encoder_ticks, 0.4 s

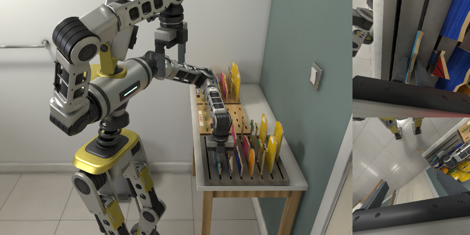R joints 155 11 -102 84 -28 100 -109, 279 1 558, 0 0 -100, 0 100 0, 110. L joints 46 55 -72 110 60 -81 -8, 369 235 42, 0 0 -100, 88 47 0, 19. Torso joints 459. Base. Camera 711 -759 927, -41 74 -54, 88 48 -1
3808,2177,884,3003,1735,3187,810,110,2568,2669,1230,3303,2734,1129,1957,19,459,0,0,2048

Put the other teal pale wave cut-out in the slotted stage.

3809,2177,884,3003,1735,3187,810,110,2566,2669,1229,3302,2733,1132,1957,0,459,0,0,2048
